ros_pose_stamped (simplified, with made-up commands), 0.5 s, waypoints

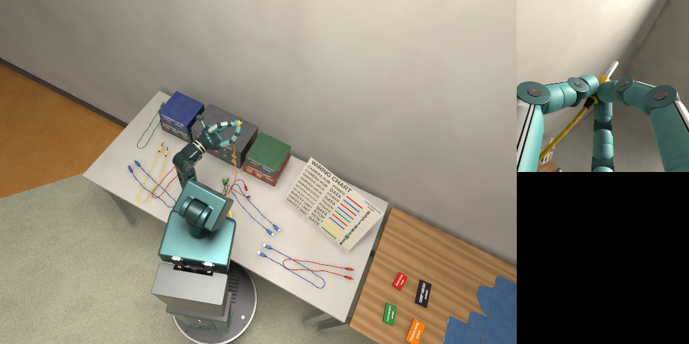R 459 -26 1426, 28 -75 60, -91 -1 41, 5, tips 0 -14 151, 3 2 147, -12 7 152. Base. Camera -265 -141 2449, 47 0 -88, 15 -99 8
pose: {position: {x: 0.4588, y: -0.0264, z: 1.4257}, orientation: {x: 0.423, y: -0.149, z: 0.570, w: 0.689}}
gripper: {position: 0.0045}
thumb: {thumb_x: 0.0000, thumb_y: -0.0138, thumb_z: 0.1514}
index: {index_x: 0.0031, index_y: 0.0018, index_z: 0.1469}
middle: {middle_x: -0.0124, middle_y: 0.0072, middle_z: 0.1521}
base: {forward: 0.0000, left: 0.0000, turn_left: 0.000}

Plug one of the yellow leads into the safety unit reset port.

pose: {position: {x: 0.4581, y: -0.0261, z: 1.4286}, orientation: {x: 0.423, y: -0.149, z: 0.570, w: 0.689}}
gripper: {position: 0.0000}
thumb: {thumb_x: 0.0000, thumb_y: -0.0102, thumb_z: 0.1501}
index: {index_x: 0.0076, index_y: 0.0041, index_z: 0.1494}
middle: {middle_x: -0.0086, middle_y: 0.0033, middle_z: 0.1492}
